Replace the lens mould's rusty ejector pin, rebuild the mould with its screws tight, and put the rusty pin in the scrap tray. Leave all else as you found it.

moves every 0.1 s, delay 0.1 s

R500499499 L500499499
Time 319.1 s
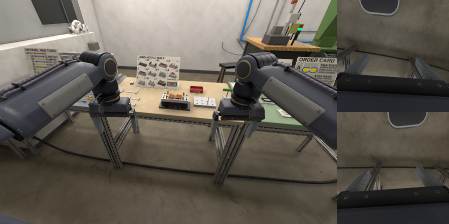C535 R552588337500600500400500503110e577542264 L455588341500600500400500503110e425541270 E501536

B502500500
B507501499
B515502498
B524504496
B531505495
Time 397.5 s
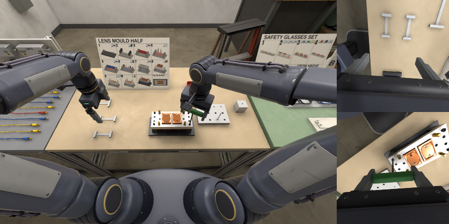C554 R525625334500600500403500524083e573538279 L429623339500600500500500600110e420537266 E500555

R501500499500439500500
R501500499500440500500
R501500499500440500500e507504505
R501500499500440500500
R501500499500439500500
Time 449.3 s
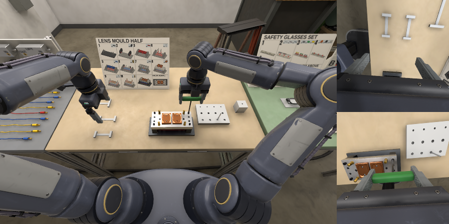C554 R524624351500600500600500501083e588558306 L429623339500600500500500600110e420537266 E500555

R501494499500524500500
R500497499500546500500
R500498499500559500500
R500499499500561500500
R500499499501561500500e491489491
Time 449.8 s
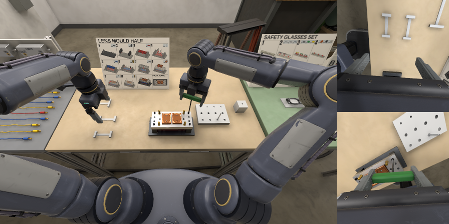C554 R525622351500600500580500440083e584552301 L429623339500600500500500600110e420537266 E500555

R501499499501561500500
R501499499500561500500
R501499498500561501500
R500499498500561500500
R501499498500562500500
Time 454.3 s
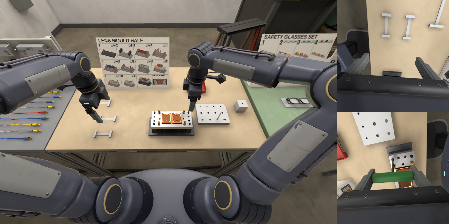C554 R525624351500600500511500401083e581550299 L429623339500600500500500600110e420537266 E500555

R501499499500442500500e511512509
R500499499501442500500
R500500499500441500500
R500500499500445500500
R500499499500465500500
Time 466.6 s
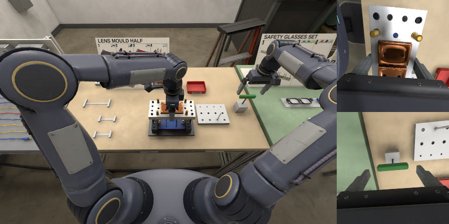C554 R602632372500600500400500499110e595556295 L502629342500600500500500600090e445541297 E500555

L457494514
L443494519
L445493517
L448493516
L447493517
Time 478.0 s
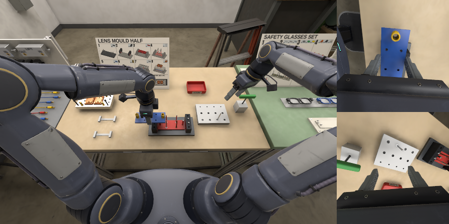C554 R572627360473596500418477447070e595551284 L475639339500600500500500600055e431539288 E500555

R448502479510475514489e505500491 L459497494
R449502480511476513500e507502494 L460497494
R448502479512477513489e507504496 L459498494
R448502479513478514500e507504498 L460498494
R449502479514478514489e509507501 L462497494
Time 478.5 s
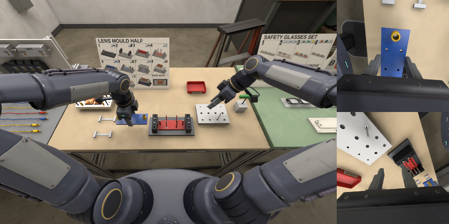C554 R543629349449586500459476412037e598551280 L452638337500600500500500600055e422538276 E500555

R449502479515478514500 L475497496
R451504480516480513494
R453510483514483511500
R456516487511488509500
R464522492507493505500
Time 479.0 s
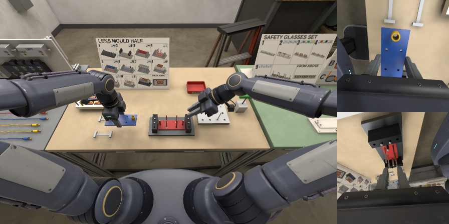C554 R517632340432573499496496400020e603558287 L444638336500600500500500600055e421537273 E500555

R473525496503497502500
R486517498
R495506499
hold
hold
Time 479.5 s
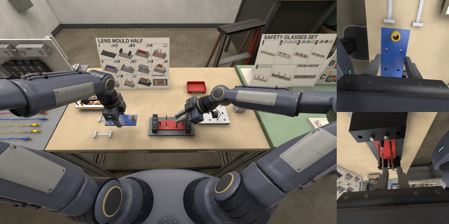C554 R508640338429571499501500400020e603562294 L444638336500600500500500600055e421537273 E500555

hold
hold
R501500499
R502500500
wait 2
L500500499
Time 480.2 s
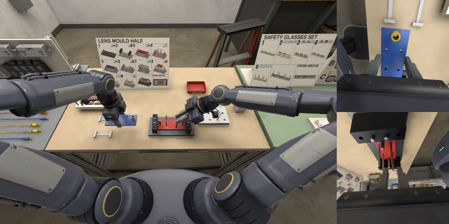C554 R508640339429571499501500400020e603562294 L444638336500600500500500600055e421537273 E500555

hold
R500504498 L500499499
R500513498
R500519498
R500518499
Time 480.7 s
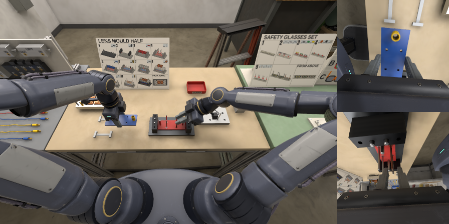C554 R508645338429571499501500400020e603565297 L444638336500600500500500600055e421537273 E500555

R500511499
L500499499
R500500499
R500499499500500500480
hold
hold
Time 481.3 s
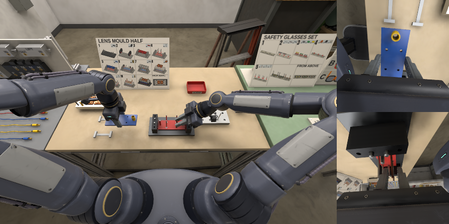C554 R508648338429571499501500400020e604567299 L444638336500600500500500600055e421537273 E500555

hold
hold
hold
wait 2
R500496499
R500491499
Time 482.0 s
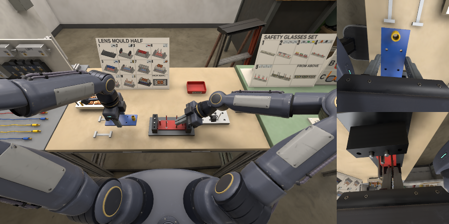C554 R508648338429571499501500400003e604566298 L444638336500600500500500600055e421537273 E500555

R500482499
R500474499
R500469499
R500468499
R500469499
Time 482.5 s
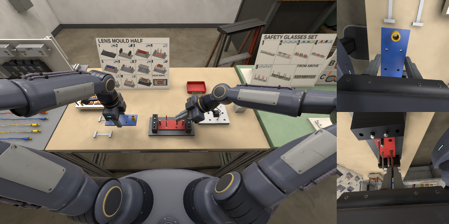C554 R508635338430571499501500400003e602560291 L444638336500600500500500600055e421537273 E500555

R500470500
R500481499
R500492499
hold
hold
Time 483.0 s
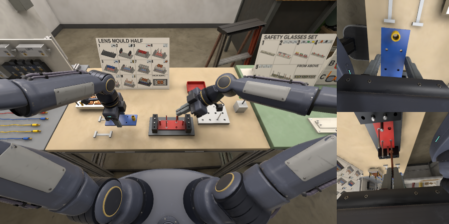C554 R509627338429571499501500400003e601556287 L444638336500600500500500600055e421537273 E500555

R509501521504498488500
R519503544508497476500
R524504557509497469500
R525506556508497468500
R527508556508496467500
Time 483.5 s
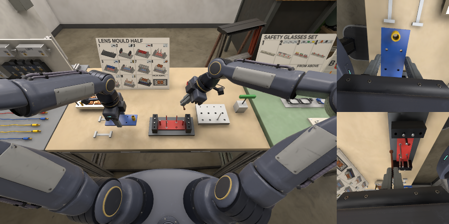C554 R516629356455589504506508401003e593553294 L444638336500600500500500600055e421537273 E500555

R527511555507496467500
R526514555507496468500
R526515555506496468500
R526514553506496468500e458523539
R526514554505495468500
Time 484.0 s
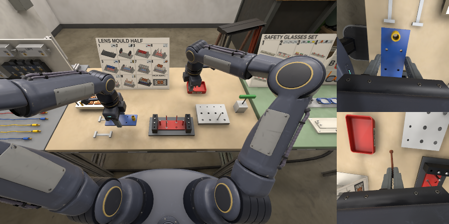C554 R529635384508599512520510403003e573558314 L444638336500600500500500600055e421537273 E500555

R526514554504495468500
R525514552503496469500
R521518544503497473500
R516524534503497478500
R511530521502497486500
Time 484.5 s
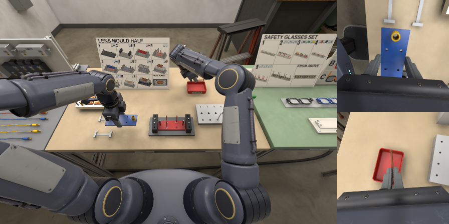C554 R542646411557580519530501405003e546580333 L444638335500600500500500600055e421537272 E500555

R505530510501498494500
R503520503501500498500
hold
R500500499
hold
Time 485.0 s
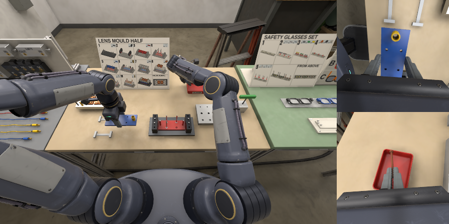C554 R543654414561576521531501405003e543586336 L444638335500600500500500600055e421537272 E500555

hold
hold
R501509498
R502518498
R502520498
R501516498
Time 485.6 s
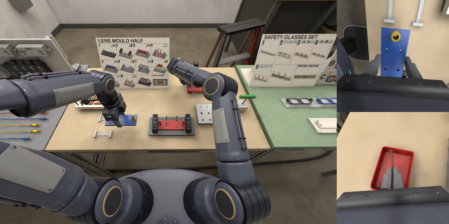C554 R543660413561576520531500405003e543588337 L444638335500600500500500600055e421537272 E500555

R500512498
R500508499500500500514
R501504499500500500510
R501501499
hold
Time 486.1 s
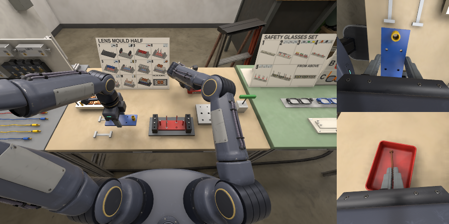C554 R543664413561576520531500405003e543590337 L444638335500600500500500600055e421537272 E500555

hold
hold
hold
hold
hold
R500483499
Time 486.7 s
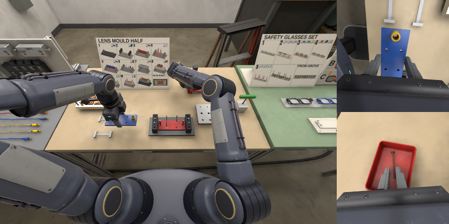C554 R543664413561576520531500405013e543590337 L444638335500600500500500600055e421537273 E500555

R501466497e506484494
R504455488500501504500
R509458477499502507500
R513459466499504511500
R516462457499505514505
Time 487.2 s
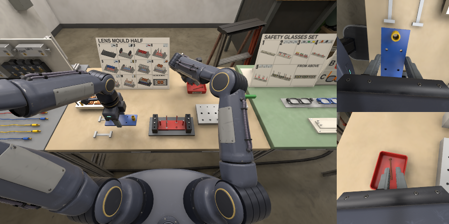C554 R545647408557580519530502405013e553574330 L444638335500600500500500600055e421537272 E500555

R519468450498506516500
R520477447497507517500
R521485443497508519500e549469455
R521492441497508519506e546474453
R522496439496509519500
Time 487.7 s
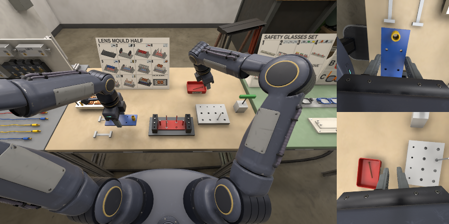C554 R555634382533594512517506402024e577554308 L444638336500600500500500600055e421537273 E500555

R521497440495509519500
R520500443494508518500
R518504447495508517500
R513517461496506512500
R507526480497503507500
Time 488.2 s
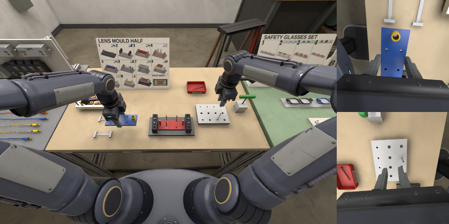C554 R564634356506600503503503400024e587546286 L444638336500600500500500600055e421537273 E500555

R502522492
hold
hold
hold
hold
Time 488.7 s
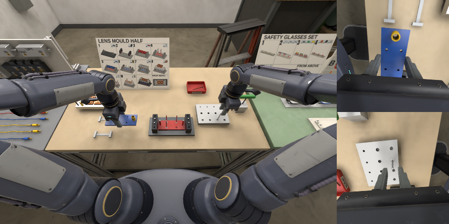C554 R566642350500600500501500400024e589546285 L444638336500600500500500600055e421537273 E500555

hold
R500509500
R500519500
R500523500
R500518499
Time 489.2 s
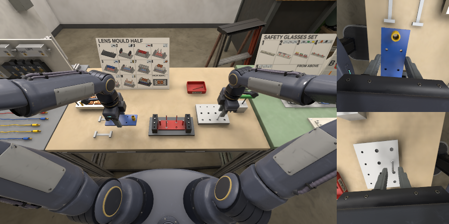C554 R566648351500600500500500400024e590548288 L444638336500600500500500600055e421537273 E500555

R500510499
hold
hold
R500499499500500500476
hold
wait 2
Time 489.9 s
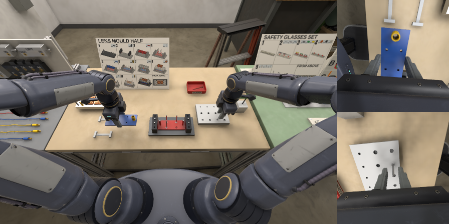C554 R566651351500600500501500400017e590549289 L444638336500600500500500600055e421537273 E500555

hold
hold
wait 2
R500493499
R500486499
R500478499
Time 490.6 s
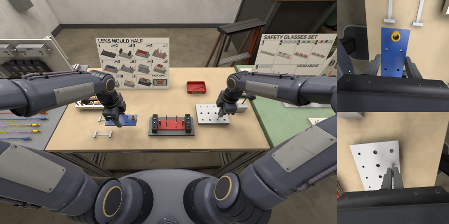C554 R566650351500600500500500400003e590549289 L444638336500600500500500600055e421537273 E500555

R499476499
R499482499
hold
hold
hold
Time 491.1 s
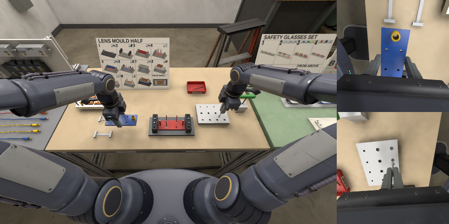C554 R566641351500600500500500400003e589546285 L444638336500600500500500600055e421537273 E500555

R497478498
R490459497
R472459493
R456476489
R446490488
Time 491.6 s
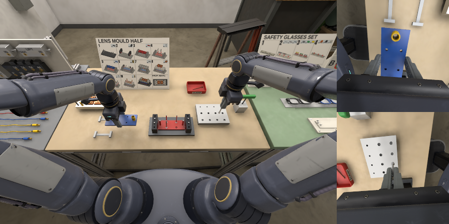C554 R561630350500600500500500400003e586543281 L444638336500600500500500600055e421537273 E500555

R443497487500500500500
R442500486
R442499486
R443499487e487505524
R444501487
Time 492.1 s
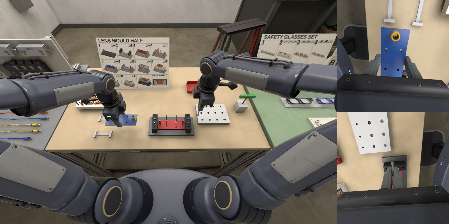C554 R529627343500600500500500400003e578543290 L444638336500600500500500600055e421537273 E500555

R452509488
R461517490
R479529495
R492537498
R500536499
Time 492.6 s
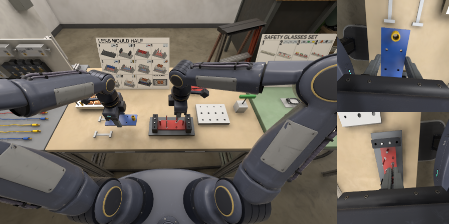C554 R509636339500600500500500400003e571547302 L444638336500600500500500600055e421537273 E500555

R502528499
R501515499
hold
hold
hold
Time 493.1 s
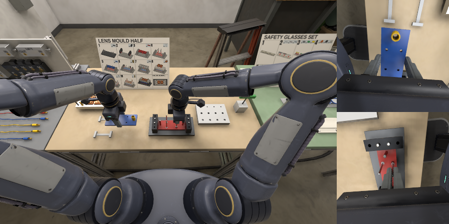C554 R509646338500600500500500400003e569549305 L444638336500600500500500600055e421537273 E500555

R501501499
R502503499
R502505499
R501505499
R500505499
R500505499
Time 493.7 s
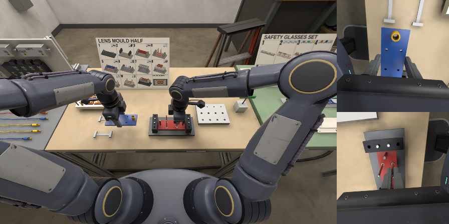C554 R510648338500600500500500400003e569550306 L444638336500600500500500600055e421537273 E500555

hold
hold
hold
R501500499500500500515
hold
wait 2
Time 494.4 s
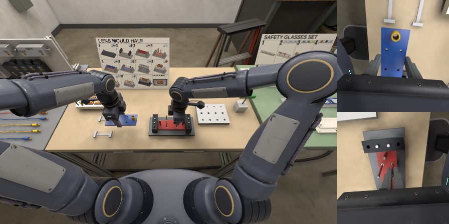C554 R510649339500600500500500400003e569550307 L444638336500600500500500600055e421537273 E500555

R500500499
hold
R500497499
R501485499
R504471499501501500500
